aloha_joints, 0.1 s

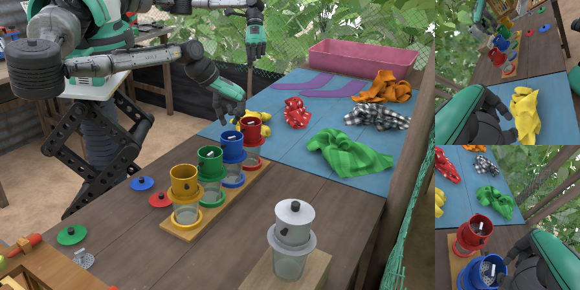R joints 59 83 -62 127 60 -56 38, 444 -266 210, -1 -1 -100, 97 23 -1, 5, tips 15 32 124, 15 62 125, 6 44 74, -10 40 66, -22 39 59. L joints 73 52 -67 85 110 -77 -63, 507 196 221, 0 0 -100, 0 100 0, 5, tips 15 -32 124, 15 -61 125, 6 -44 74, -10 -40 66, -21 -39 60. Torso joints 296. Base. Camera 470 -1146 649, -6 86 -51, 100 6 -1
[1.276, 0.912, -1.171, 1.475, 1.912, -1.340, -1.107, 0.05, 0.015, -0.032, 0.124, 0.015, -0.061, 0.125, 0.006, -0.044, 0.074, -0.010, -0.040, 0.066, -0.021, -0.039, 0.060, 1.021, 1.445, -1.090, 2.219, 1.051, -0.971, 0.657, 0.06, 0.015, 0.032, 0.124, 0.015, 0.062, 0.125, 0.006, 0.044, 0.074, -0.010, 0.040, 0.066, -0.022, 0.039, 0.059, 0.296, 0.000, 0.000, 0.000]

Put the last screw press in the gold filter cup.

[1.277, 0.912, -1.171, 1.475, 1.911, -1.341, -1.106, 0.05, 0.015, -0.033, 0.124, 0.015, -0.062, 0.125, 0.006, -0.044, 0.074, -0.010, -0.040, 0.066, -0.021, -0.039, 0.060, 1.026, 1.469, -1.068, 2.113, 1.433, -0.860, 0.048, 0.06, 0.016, 0.032, 0.124, 0.016, 0.061, 0.125, 0.006, 0.044, 0.074, -0.010, 0.040, 0.066, -0.021, 0.039, 0.059, 0.296, 0.000, 0.000, 0.000]
